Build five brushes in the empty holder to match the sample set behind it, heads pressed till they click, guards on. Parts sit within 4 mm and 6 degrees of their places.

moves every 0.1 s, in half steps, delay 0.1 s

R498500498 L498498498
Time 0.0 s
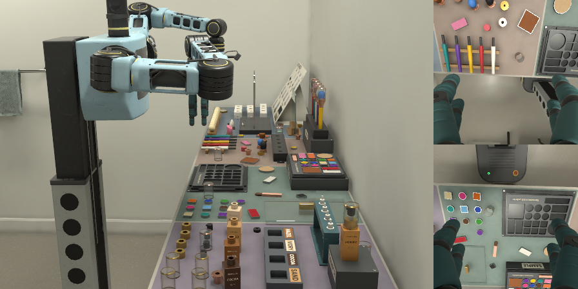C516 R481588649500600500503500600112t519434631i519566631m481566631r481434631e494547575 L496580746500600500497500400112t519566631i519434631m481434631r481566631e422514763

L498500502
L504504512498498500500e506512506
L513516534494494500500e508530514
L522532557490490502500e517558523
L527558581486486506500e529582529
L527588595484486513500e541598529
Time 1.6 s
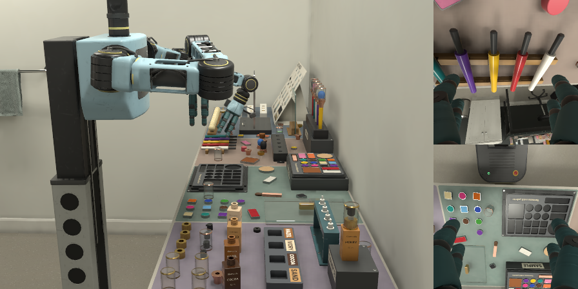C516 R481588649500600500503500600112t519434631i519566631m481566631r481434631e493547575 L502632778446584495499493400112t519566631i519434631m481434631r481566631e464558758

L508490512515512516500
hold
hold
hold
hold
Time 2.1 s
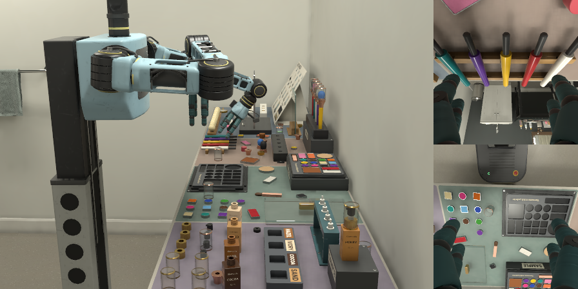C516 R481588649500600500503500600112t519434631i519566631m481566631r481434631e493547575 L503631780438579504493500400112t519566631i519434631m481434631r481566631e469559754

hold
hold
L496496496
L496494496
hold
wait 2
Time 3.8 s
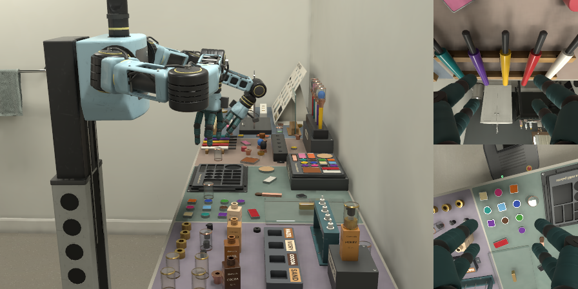C516 R490596608491600498532505595064t519461631i519541631m481541631r481459631e472548533 L503631780439579504493500400065t519539631i519459631m481459631r481542631e468559755

R519528361496526504500t500510500i500488500m500488500r500512500 Lt500488500i500511500m500511500r500489500
R517528359498526504500t500505500i500490500m500490500r500510500 Lt500488500i500512500m500512500r500488500
R513526359498526502500t500504500i500495500m500495500r500505500 Lt500494500i500512500m500512500r500488500
R509526360498526500500t500503499i500496499m500496499r500504499 Lt500494500i500506500m500506500r500494500
R505526360498526498500t500509498i500489497m500489497r500511497 Li500506499m500506499r500494499
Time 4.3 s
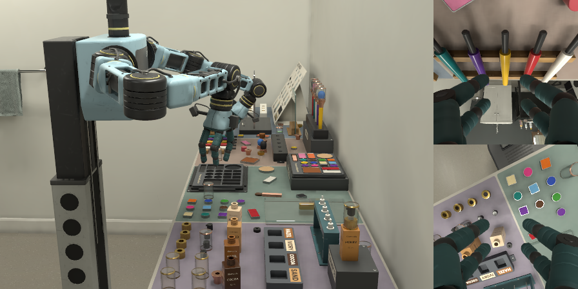C516 R494602582488599500548506587040t519472631i519528632m481528632r481472632e454547521 L503631780439579504493500400036t519524632i519473632m481473632r481527632e469559755

R503526360498526496500t500501500i500498500m500498500r500502500 Lt500493499i500508498m500508498r500492498
R499526360498526496500 Lt500499500i500502500m500502500r500497500
R497526360498526494500t500496501i500504501m500504501r500496501 Lr500499500
R495526360496526492500 Lt500502500
R493528360496526490500 Li500499500m500499500
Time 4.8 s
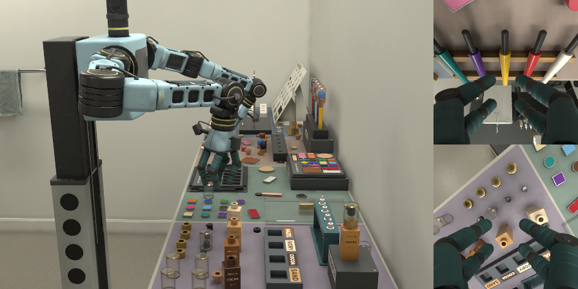C516 R495608552490599502564505577034t519475631i519525631m481525631r481475631e433544515 L503631780439579504493500400025t519520631i519479631m481479631r481520631e469559755

R493528360496526490500
R493530362496526490500
R493532362496526490500
R494534366494526490500
R496534380494524492500
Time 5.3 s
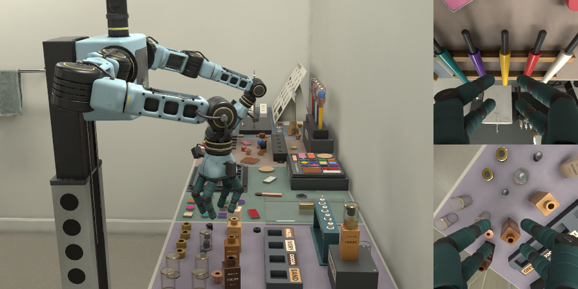C516 R494614522497600502578502563036t519474631i519527631m481527631r481474631e422541515 L503630780439579505493500400027t519521631i519478631m481478631r481521631e469559755

R497530402494520492500
R500520438496514494500
R499510470
hold
hold
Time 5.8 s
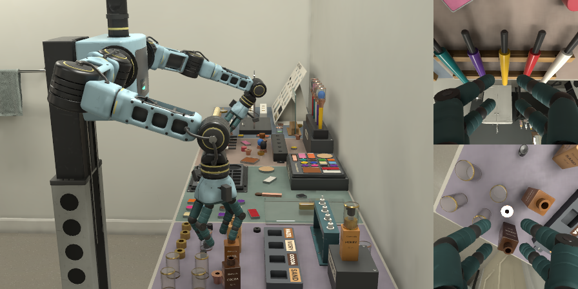C516 R494620503501600499586499551036t519474631i519527631m481527631r481473631e421541515 L503630779439579505493500400027t519521631i519478631m481478631r481521631e469559755

hold
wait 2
L498500500
R498498502 L498500502
hold
hold
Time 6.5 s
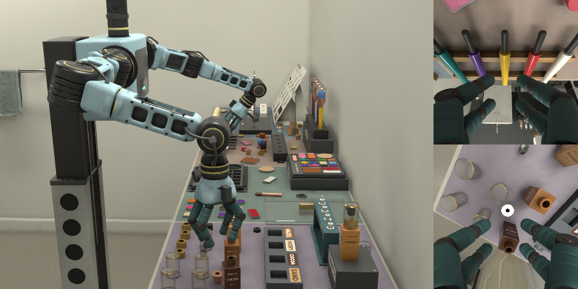C516 R494620503501600499586500551036t519474631i519527631m481527631r481473631e421541515 L503631780439579505493500400027t519521631i519478631m481478631r481521631e469559755

hold
L474510503
L452520504
L444532506500498500500
L452542504
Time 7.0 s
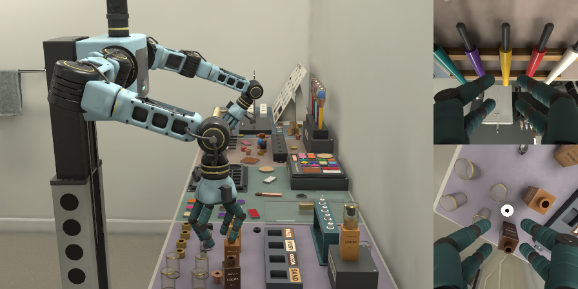C516 R494620503501600499586499551036t519474631i519527631m481527631r481473631e421541515 L498633780439579505492500400027t519521631i519478631m481478631r481521631e466559757

L470548503
L486548500
L494532500
L498516500
R496498500 L498504500
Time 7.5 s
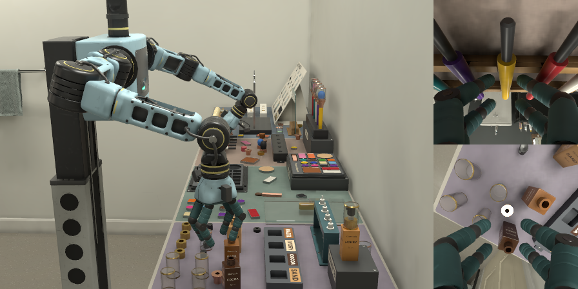C516 R494620503501600499586500551036t519474631i519527631m481527631r481473631e421541515 L493642781438579504493500400027t519521631i519478631m481478631r481521631e463562758

Lt500495500i500505500m500505500r500495500
hold
Lt500495500i500505500m500505500
Lt500498500i500502500m500502500r500498500
Lt500496498i500505498m500505498r500495498
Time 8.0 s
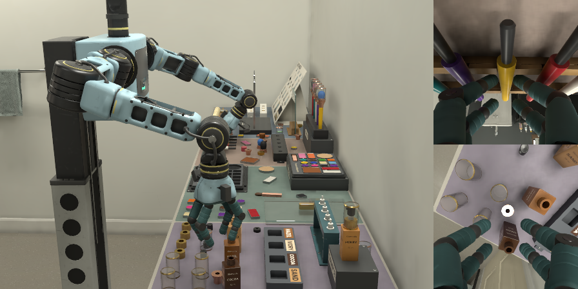C516 R494620503501600499586499551036t519474631i519527631m481527631r481473631e421541515 L493642781438579504493500400017t519516631i519483631m481483631r481517631e463562757

Lt500498500i500503500m500503500r500498500
Lt500497499i500504499m500504499r500496499
Lt500495499i500508498m500508498r500493498
Lt500495498i500508497m500507497r500492497
Lt500494498i500509497m500507497r500493497
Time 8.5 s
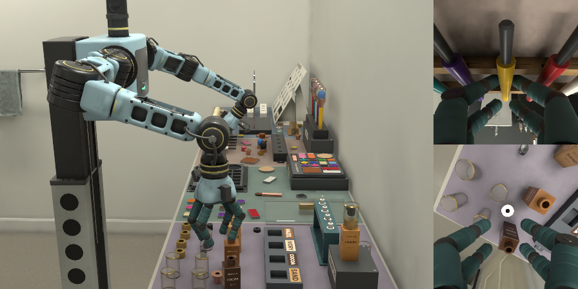C516 R494620503501600499586499551036t519474631i519527631m481527631r481473631e421541515 L493642781438579504493500400011t519513630i519486630m481489630r481511629e463562757

hold
Lt500495499i500507498m500501500r500499500
Lt500496499
Li500506498m500500501r500500501
Lt500498499i500505498m500498501r500502501
L498486500t500499500i500503499m500497502r500503502
L498466500500502498500i500502499m500496501r500504501
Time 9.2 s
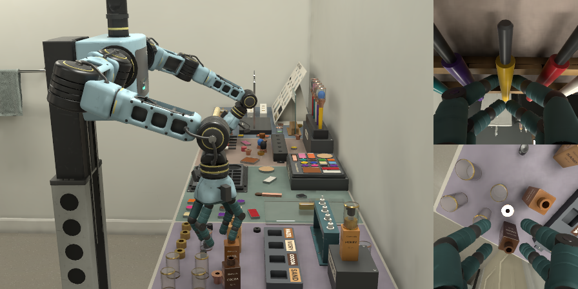C516 R494620503501600499586499551036t519474631i519527631m481527631r481473631e421541515 L493642781438579504493500400011t519513630i519486631m481492629r481508629e463562757

L500452498500506490500t500499500m500496501r500504501
L502454496497512480500i500501500
L506460488497516470500m500498501r500502501
L509466482495520462500t500499500
L517468475493522460500
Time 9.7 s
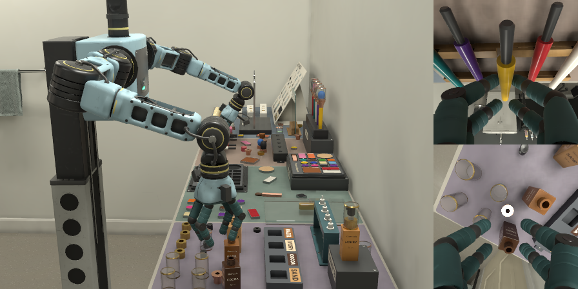C516 R494620503501600499586500551036t519474631i519527631m481527631r481473631e421541515 L494634780447584507487500401012t519514631i519485631m481488630r481512630e455555763

L523468471491524458500m500499500r500501500
L529470467491524458500i500501499
L533470465489522458500
L535472461487522460500
L539474461485522460500i500501500
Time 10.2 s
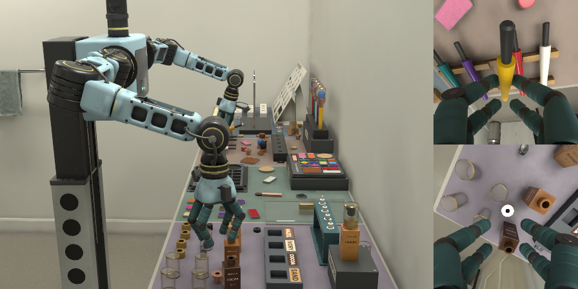C516 R494620503501600499586499551036t519474631i519527631m481527631r481473631e421541515 L500628774477597509470502405013t519514631i519485631m481486630r481513630e442547769

L541474459485524460500
L545476459483524461500
L547478456481524463500
L549478454479524463500
L553480454479524463500
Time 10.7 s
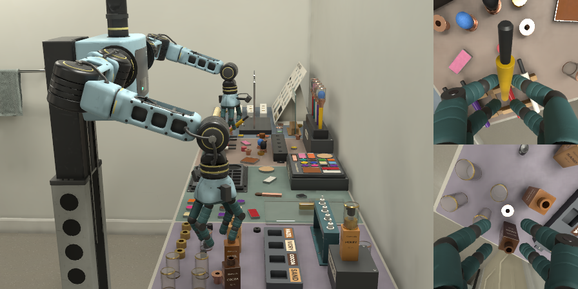C516 R494620503501600499586499551036t519474631i519527631m481527631r481473631e421541515 L511623764506600499455502411013t519514631i519485631m481486630r481514630e435543770

L555482454477524465500
L559484454475524465500
L560486452475526467500
L564488452473526467500
L566490450471526469500
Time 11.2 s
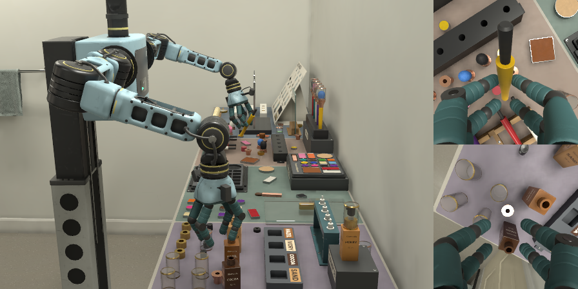C516 R494620503501600499586499551036t519474631i519527631m481527631r481473631e421541515 L523619754529593479439501421013t519514631i519485631m481486630r481514630e435543770

L570494448471526469500
L574500448469526471500
L580504445469526471500
L586510441467524473500e581544473
Re502506502 L584516439469522475500e585548465
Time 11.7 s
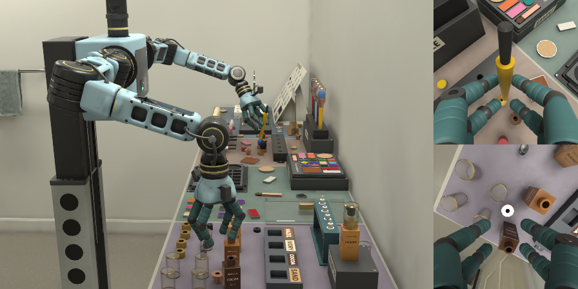C516 R494620503501600499586499551036t519474631i519527631m481527631r481473631e421541515 L541618740542576450424500435013t519514631i519485631m481486630r481514630e448551767

L578520443473520479500e585548459
L559516456479514483500
L533510475
hold
hold
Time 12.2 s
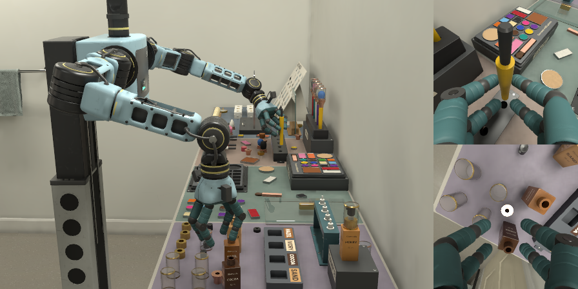C516 R494620503501600499586499551036t519474631i519527631m481527631r481473631e420542515 L555620731544562434417500445013t519514631i519485631m481486630r481514630e459558761

hold
hold
L494518510502500502500
L491534516504502504500
L491542516504502504500
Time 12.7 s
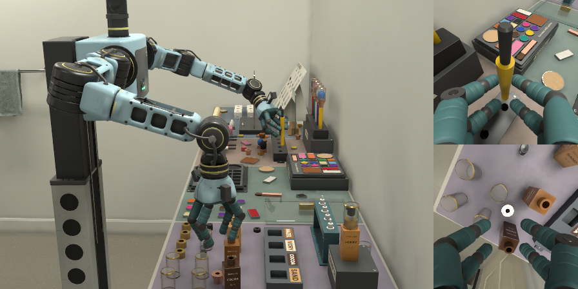C516 R494620503501600499586499551036t519474631i519527631m481527631r481473631e420542515 L555621731544561434417500445013t519514631i519485631m481486630r481514630e460558761

L494536508
L496530504
L498526500
L498518500
hold
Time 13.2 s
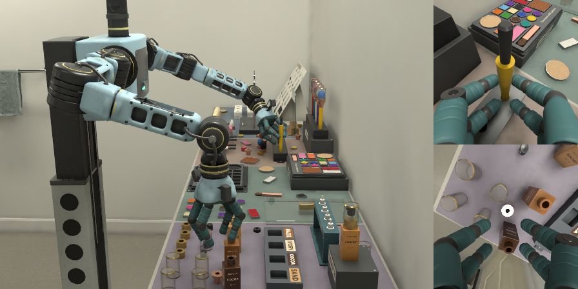C516 R494620503501600499586499551036t519474631i519527631m481527631r481473631e420542515 L554630733542563435416500445013t519514631i519485631m481486630r481514630e462562758

hold
hold
hold
R510514496496500500500 L498508500
R520530491492500502500 L498518500
R518548491 L500524500e504520488
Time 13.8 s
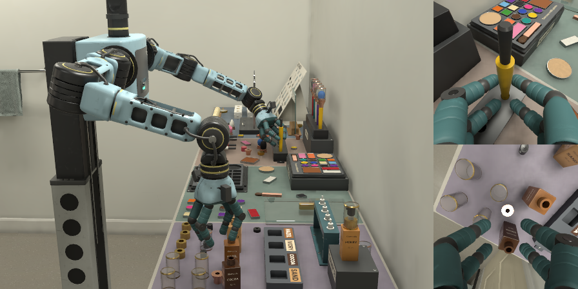C516 R494620503501600498586500551036t519474631i519527631m481527631r481473631e421542515 L554631733542563435416500445013t519514631i519485631m481486630r481514630e462562758

R510558496 L500520500e504520490
R502562498 L498514500t500500499i500501500e500514492
R498560500498500498500 Lt500501500i500499500m500499500r500501500e500506496
R498552500 Lt500504500i500496500m500496500r500504500
R498544500 Lt500506500i500494500m500494500r500506500
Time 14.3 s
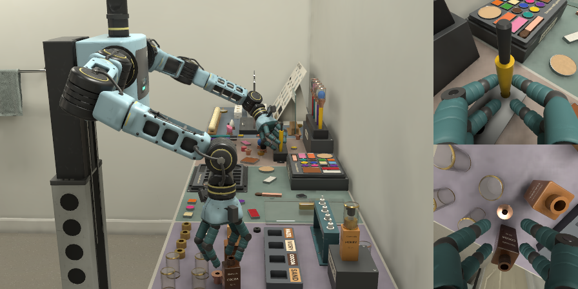C516 R497632502500600495586502551036t519474631i519527631m481527631r481473631e428545515 L554634733542563435416500445013t519514631i519485631m481486630r481513630e463566756

R498536502 L498502502t500507500m500492500r500509500
R498530502 Lm500491501r500509501
R498526502 Lt500502500m500492501r500508501
R498520500 Lm500493501r500507501
R498516500 Lm500494501r500504501
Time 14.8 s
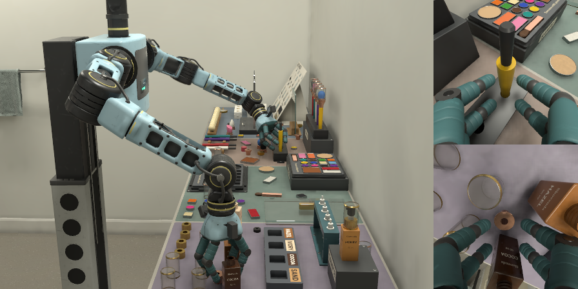C516 R497641502501600495586502551036t519474631i519527631m481527631r481473631e431547515 L554635733542563435416500445026t519521631i519479631m481479630r481523631e463566756

R498514500t500501500i500499500m500499500r500501500 Lr500499500
R498514500t500503500i500494499m500493499r500507499 Lr500496500
R496510500t500505499i500491498m500490498r500510498 Lm500496502
Rt500507498i500488497m500488497r500512497
Rt500507498i500489497m500489497r500511497
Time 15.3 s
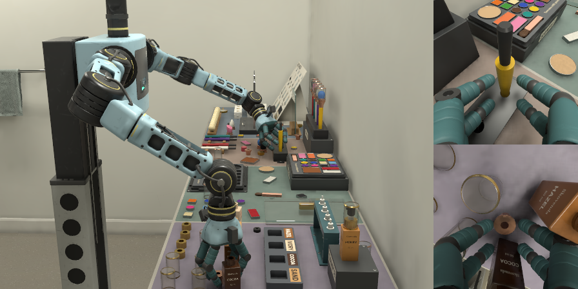C516 R497643502500600495586502550028t519478631i519522630m481522630r481478630e432548515 L554635733542563435416500445026t519521631i519479631m481478630r481522631e463566756

Rt500506499i500490498
Rm500495499
Ri500490497
Rm500497499
hold
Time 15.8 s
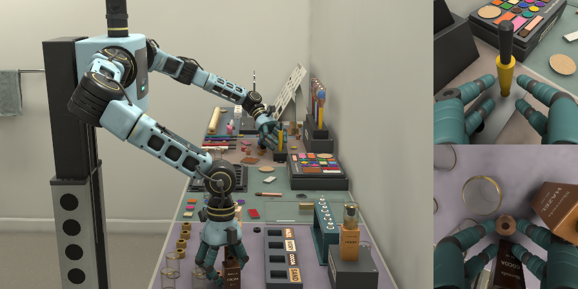C516 R496643502500600495586503551022t519481630i519519630m481516629r481482630e432548515 L554634733543563435416500445026t519521631i519479631m481478631r481521631e463566756

hold
hold
hold
R496498498500502498500
R494494500500504498500
R490486500500508500500
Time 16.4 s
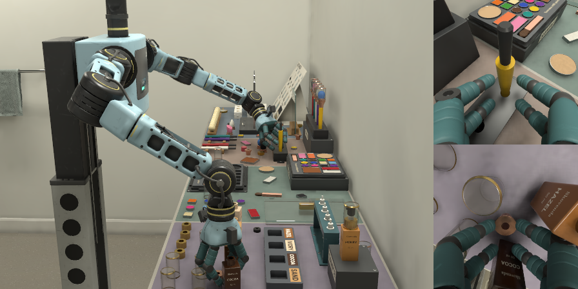C516 R496643502500600495586502551022t519481630i519519630m481516629r481483630e432548515 L554634733543563435416500445026t519521631i519479631m481478631r481521631e463566756

R490480502500508500500i500491497m500498499r500503499
R492482502i500492498m500498500r500500501
Rt500504499i500493498m500500501r500501500
R498496502500502500500i500494498m500501501r500500501
Rt500503499i500495498m500502501r500499500
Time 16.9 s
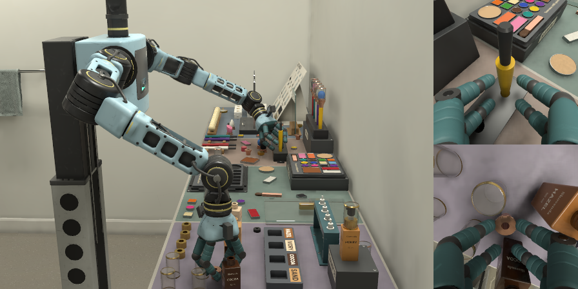C516 R495641502500600495588502547023t519480630i519519630m481515629r481486629e429546515 L554634733543563435416500445026t519521631i519479631m481478631r481521631e463566756

Rt500502500i500497499m500504501r500496501
Rt500501500
R498480500i500498500m500501500r500496501 L492492510r500501500
R498446500t500504499i500495499m500497499r500501500 L481476527
R498414502r500501500 L473464537504496504500
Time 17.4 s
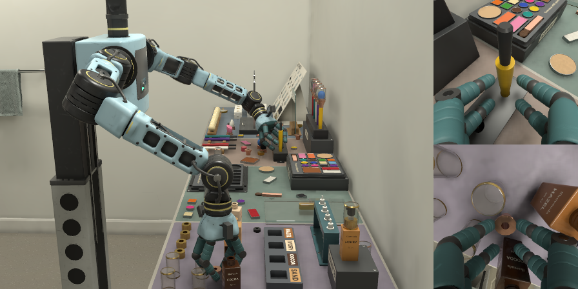C516 R495640502500600495589502546024t519480631i519520630m481519631r481483630e429546515 L553634733542563435416500445026t519521631i519479631m481477632r481521631e463565757

R498394504500498500500 L471464535512492510500m500503499
R509396520500496500500 L475470523521488517500
R523408543502492500500 L476480513525484523500m500504499
R542424571504492500500t500502499i500496499m500501500r500499500 L478486501529484529500
R555438592504490500500t500502500i500497500m500502501 L474492491529482531500
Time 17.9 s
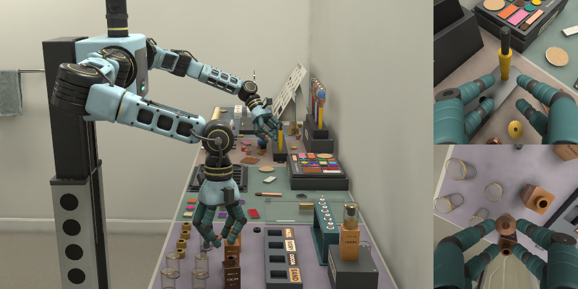C516 R496620505501600495588502548023t519480631i519520631m481516630r481484630e423542514 L548628739540573445420499440026t519521631i519479631m481477631r481522631e456558762

R561450606504492500500t500501500i500498500r500498501 L471492483527482533500
R564460612502492500500t500502500i500497500r500499501 L469492473525482535500
R564466614502492500500i500497499 L465492465525482535500
R566470614502492500500m500501500r500499500 L465490457523480535500
R566472614502492500500t500501500i500498499 L462488449523480535500
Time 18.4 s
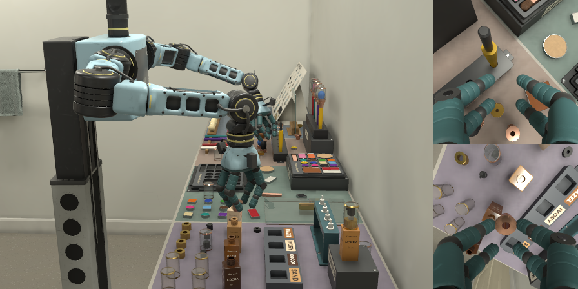C516 R511609530501600497584501554024t519480631i519520631m481517630r481482631e438546516 L541627735524592468431493428026t519521631i519479631m481478631r481522631e457552764

R566472614502492500500m500501500r500499500e595512527 L460486441521478537500
R566474616502492500500m500501500r500499500e599506535 L456482433521478537500
R566474616500492498500 L454480427521476535500
R566474616500492498500i500499500 L451476422519476535500
R566474616500492498500m500501500 L449474416519476535500
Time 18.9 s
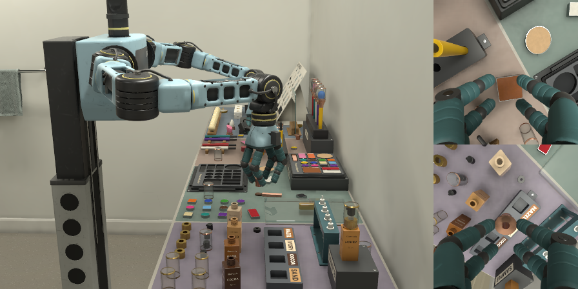C516 R524604552500600497581502559025t519480631i519521631m481519630r481482630e454547521 L533624723504599484444489418026t519521631i519479631m481478631r481522631e462551761

R564474616500492500500r500499500 L445470410519476537500
R566474616498492498500 L443468404519474537500e563496454
R564476616498492498500 L441466398517474537500e564494448
R564476616498490498500 L439464394517474537500
R560478608500490498500 L434462390517476537500
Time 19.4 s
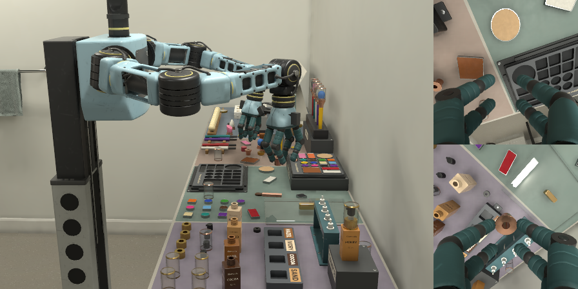C516 R539598577500600496577502563025t519480631i519521631m481519631r481481631e475548536 L521618704480598497464490407026t519521631i519479631m481478631r481522631e473550753

R551482594500490498500 L434460386515476538500
R536486569500492496500 L432462384515478538500
R519492537 L432464384513478540500
L430466384513478540500e551510416
L430470384511480542500e545510414
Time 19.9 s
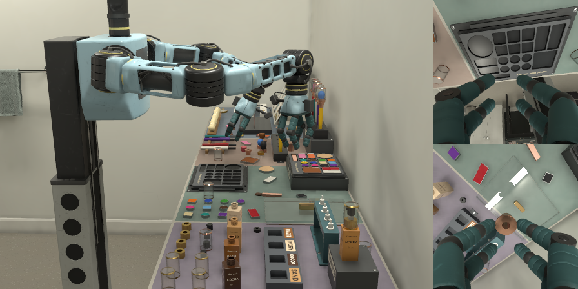C516 R550595596501600495573502568025t519480631i519521631m481519631r481481631e487546553 L507610681455589504483495402026t519521631i519479631m481478631r481522631e486551739

L434476392509482540500e539498419
L445484410507484536500e532502425
L460490435503488528500
L477496465
hold
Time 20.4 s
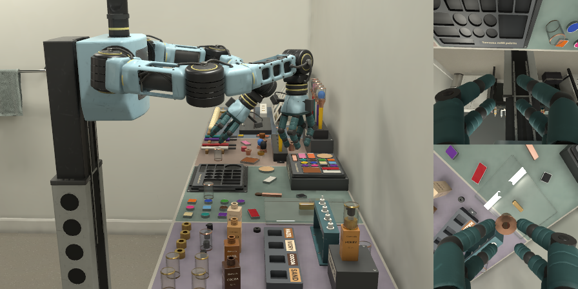C516 R550595596502600496573502568025t519480631i519521631m481519631r481481631e487547553 L495605660432574504495501400026t519521631i519479631m481478631r481522631e493552723

hold
hold
L498498500
hold
B499505500
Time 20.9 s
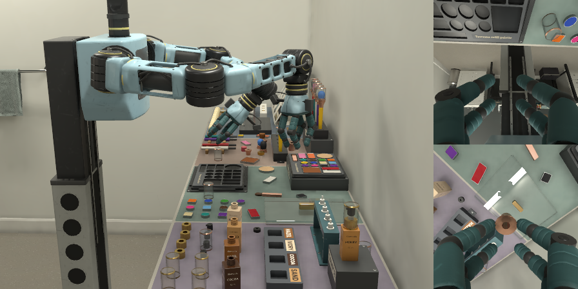C516 R550595596502600496573502568025t519480631i519521631m481519631r481481631e487547553 L494605658430572502497500400026t519521631i519479631m481478631r481522631e494553722

B497513499
B496523498
B494533498
B492541498
L498500506500500500500 B491548498
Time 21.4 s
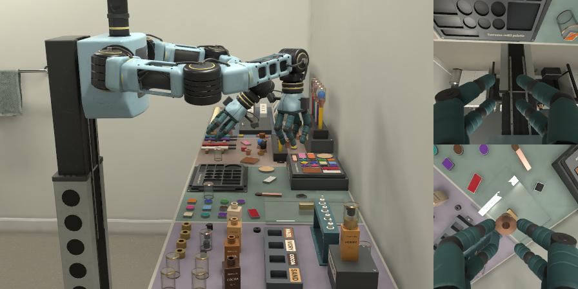C516 R548595606502600496574501568025t519480631i519521631m481519631r481480631e485547562 L492605668430572502496500400026t519521631i519479631m481478631r481522631e492552731

B490554497
B489560496
B489563496
B488565497
B488566497
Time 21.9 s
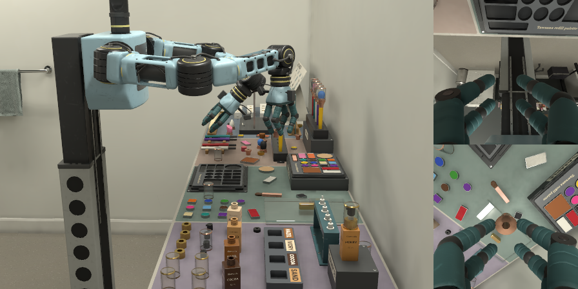C516 R543595636502600496574501567025t519480631i519521631m481519631r481480631e480547591 L487605699430572504495500400026t519521631i519479631m481478631r481522631e489553760

B488565496
B489563496
B489560497
B490555497
B491548497
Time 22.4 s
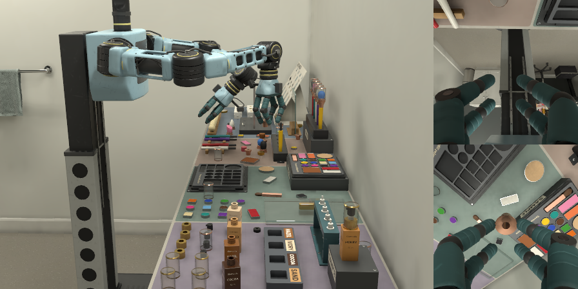C516 R537595672502600495575502566025t519480631i519521631m481519631r481480631e473547631 L483605736430572504494500400026t519521631i519479631m481478631r481522631e485553800

B492541497
B494533498
B496524499
B497514499
L498500496 B499507499
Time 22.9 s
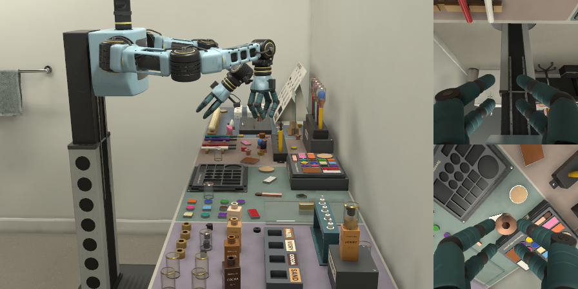C516 R535595688502600495576502565025t519480631i519521631m481519631r481480631e471547645 L481605752430572505493500400026t519521631i519479631m481478631r481522631e484553814

B504509500
B510519500
R500500506 B517532500
B522544499
B525551499
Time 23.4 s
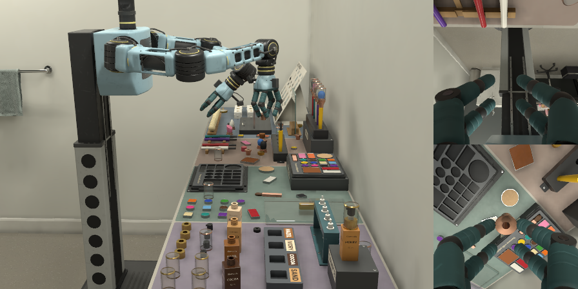C516 R540595696502600496576501565025t519480631i519521631m481519631r481480631e475547654 L486605760430572505493501400026t519521631i519479631m481478631r481522631e488553823

B526553499
B526551500
B523546500
B519537500
B513525499
